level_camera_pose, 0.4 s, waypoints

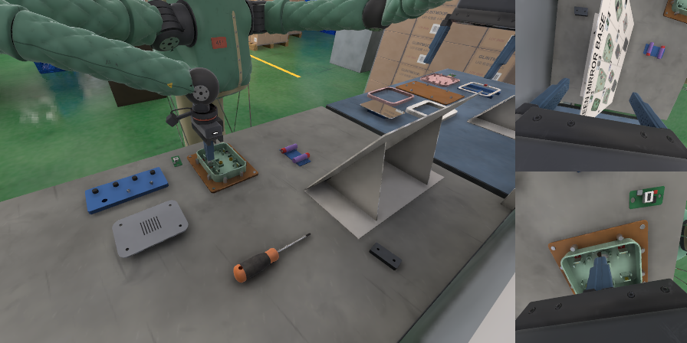R -132 420 573, 0 100 0, -55 0 84, 0. L 434 133 531, -17 98 -11, -55 0 83, 110. Camera 473, 2 64 77, 100 -3 0
R467605393500600500445500584000 L608533383483598489445500583110

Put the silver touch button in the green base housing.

R468607396500600500466500594022
